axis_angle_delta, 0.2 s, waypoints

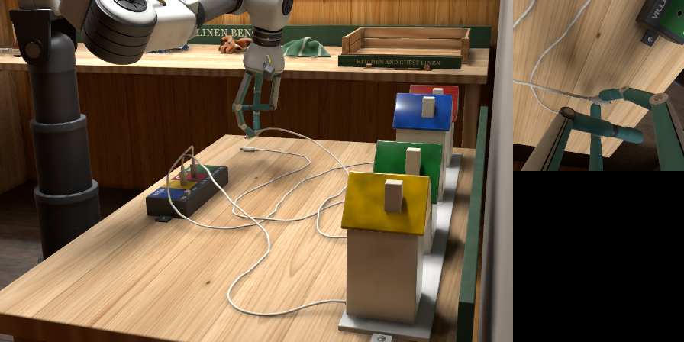R 437 48 79, -18 18 -97, -96 17 21, 36, tips 0 53 154, 10 2 196, -10 1 196. Base. Camera 772 -1352 446, -22 93 -30, 97 22 -3

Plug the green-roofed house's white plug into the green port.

position: 2.4 -0.3 1.9; rotation: 0.02 -1.00 -0.08 11.9; gripper: 2.1; thumb: 0.0 0.0 0.0; index: -1.7 -0.3 -0.6; middle: 1.7 -0.3 -0.6
base: 0.0 0.0 0.0
